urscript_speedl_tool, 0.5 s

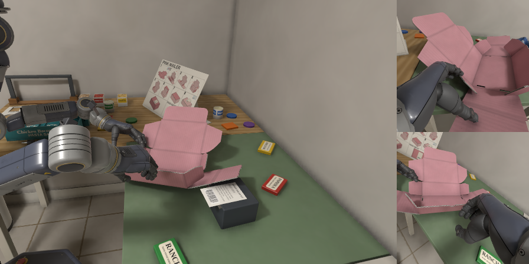R -152 399 521, -6 94 34, 74 -18 65, 23, tips 16 31 122, 21 68 124, 4 70 125, -13 74 122, -28 76 109. L -241 494 804, 36 69 -63, -91 11 -40, 96, tips 15 11 123, 21 -98 126, 4 -105 125, -12 -106 122, -28 -103 103. Base. Camera 554, 2 45 89, 100 -4 0

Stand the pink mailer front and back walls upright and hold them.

speedl(in_tool([-0.011, 0.145, 0.030, 0.09, -0.37, -1.11]), a=5) # right
rq_move(155) # right
set_thumb([0.000, 0.000, 0.000]) # right
set_index([0.000, 0.000, 0.000]) # right
set_middle([0.000, 0.000, 0.000]) # right
set_ring([0.000, 0.000, 0.000]) # right
set_little([0.000, 0.000, 0.000]) # right
speedl(in_tool([0.000, 0.000, 0.000, 0.00, 0.00, 0.00]), a=5) # left
rq_move(0) # left
set_thumb([0.000, 0.000, 0.000]) # left
set_index([-0.002, 0.003, 0.002]) # left
set_middle([0.000, 0.000, 0.000]) # left
set_ring([0.000, 0.000, 0.000]) # left
set_little([0.000, 0.000, 0.000]) # left
set_base([0.000, 0.000, 0.000])
